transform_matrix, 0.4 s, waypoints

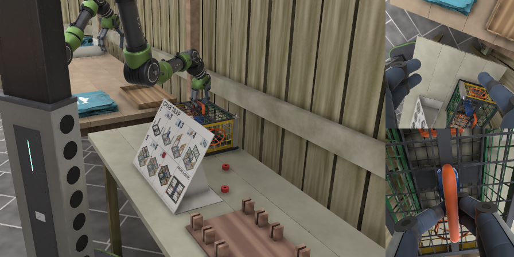R 565 -235 953, -2 8 -100, -83 55 6, 0, tips 0 -2 142, 12 -2 145, -12 0 145. L 554 231 1183, 0 0 -100, 94 -34 0, 79, tips 0 49 146, 12 -48 147, -12 -48 147. Base. Camera -1006 -1081 1582, 81 45 -38, 49 -87 0
right matrix: -0.550 -0.835 -0.022 0.565 -0.833 0.548 0.078 -0.235 -0.053 0.061 -0.997 0.953; gripper: 0.000; thumb: 0.000 -0.002 0.142; index: 0.012 -0.002 0.145; middle: -0.012 0.000 0.145
left matrix: 0.344 0.939 0.002 0.554 0.939 -0.344 -0.001 0.231 0.000 0.002 -1.000 1.183; gripper: 0.079; thumb: 0.000 0.049 0.146; index: 0.012 -0.048 0.147; middle: -0.012 -0.048 0.147
base: 0.000 0.000 0.000

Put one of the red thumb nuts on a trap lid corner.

right matrix: -0.551 -0.835 -0.023 0.565 -0.833 0.548 0.078 -0.235 -0.052 0.062 -0.997 0.954; gripper: 0.020; thumb: 0.000 -0.025 0.145; index: 0.012 0.018 0.146; middle: -0.012 0.020 0.146
left matrix: 0.344 0.939 0.001 0.554 0.939 -0.344 0.000 0.231 0.000 0.001 -1.000 1.183; gripper: 0.080
